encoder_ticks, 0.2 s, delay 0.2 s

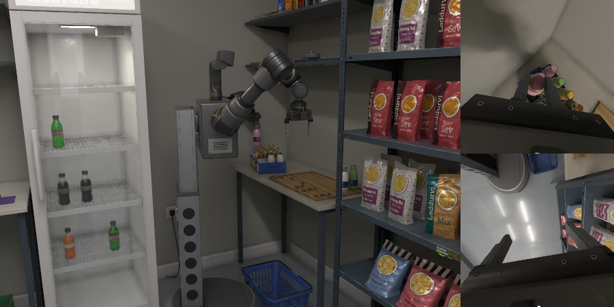R joints 148 40 -125 128 -69 37 -115, 398 -288 1203, -1 0 -100, 96 28 -1, 110. L joints 126 88 -114 67 -66 -18 -70, 445 855 1103, 42 45 -79, 73 -68 1, 29. Torso joints 787. Base. Camera -184 -2096 1499, 14 97 -20, 99 -15 -2
3732,2507,625,3507,1263,2469,740,110,3481,3044,746,2810,1301,1840,1251,29,787,0,0,2048

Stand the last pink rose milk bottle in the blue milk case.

3732,2509,624,3508,1262,2468,739,110,3401,3061,710,2809,1411,1864,1268,19,788,0,0,2048
